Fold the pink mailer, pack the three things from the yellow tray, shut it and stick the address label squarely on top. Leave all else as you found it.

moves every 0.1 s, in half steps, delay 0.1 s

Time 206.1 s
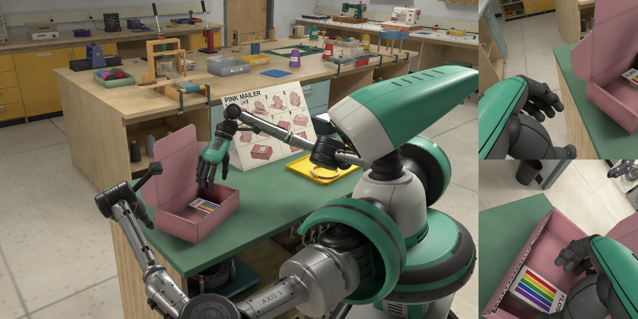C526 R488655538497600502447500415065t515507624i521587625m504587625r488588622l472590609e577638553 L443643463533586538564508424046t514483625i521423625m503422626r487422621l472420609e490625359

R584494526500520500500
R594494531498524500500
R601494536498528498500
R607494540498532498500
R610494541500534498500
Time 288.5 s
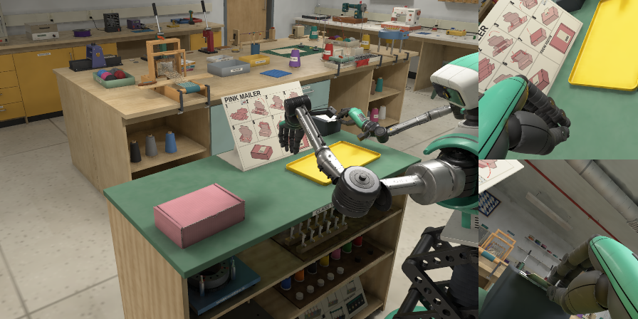C526 R617663700445543571474410533000t515541624i521553625m504553625r487552622l472551610e725626642 L549640561500600505495505400000t515459624i521449626m504450625r488449622l473447609e570622461

hold
hold
R500500500t502519492
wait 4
R500500498
hold
hold
R500490500 L499502506500502500500
R500480500498500500500e504488500 L499504512
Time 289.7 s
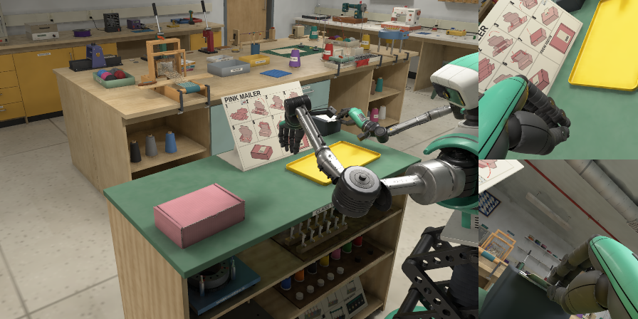C526 R617663700445543572474410533000t515541624i521552625m505553625r488551622l472550610e725626642 L549640562500600505495505400000t515459624i521449626m504450625r488449622l473447609e570622461

R498470500 L500506518500504500500
R498466502496500498500 L500506518
R498462502496500496500 L498506516500504500500
R498456504493502495500 L498506516500504500500
R495452507491502495500 L498506516
